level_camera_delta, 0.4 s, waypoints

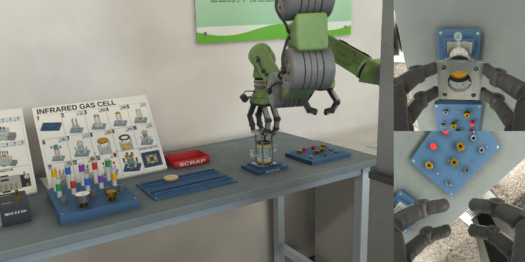R 425 287 1480, 0 100 0, 95 0 -30, 22, tips 19 -19 131, 18 19 131, -18 19 131, -18 -19 131. L 216 325 1444, 0 100 0, -45 0 89, 52, tips 19 35 146, 18 -34 146, -18 -34 146, -18 34 146. Base. Camera 467, -1 21 98, 100 5 0

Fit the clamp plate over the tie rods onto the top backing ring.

R500500500500500500499t500500500i500500500m500501501r500500500 L500505500500500500485t500484496i500524493m500524494r500476494 B500500500
